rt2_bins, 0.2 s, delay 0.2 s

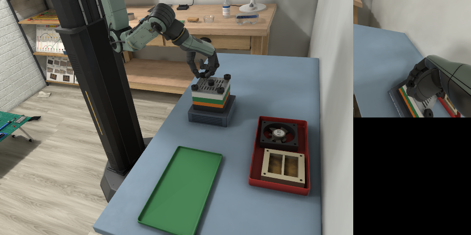R 458 -18 149, -1 0 -100, 80 60 0, 15, tips 17 39 148, 31 74 149, 7 73 148, -13 48 76. Camera 876 -818 623, -46 66 -60, 86 50 -12

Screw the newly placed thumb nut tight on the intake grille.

0 128 128 128 128 128 77 254 129 129 128 128 128 128 128 128 128 128 129 126
